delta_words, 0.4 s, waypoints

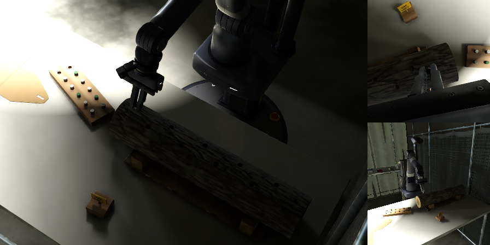R -77 1316 986, -19 94 -29, -83 0 56, 11. Base. Camera 1519, 4 82 58, 100 -5 0

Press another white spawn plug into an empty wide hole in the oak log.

R right 34 down 10 near 39 ccw 1 close 11
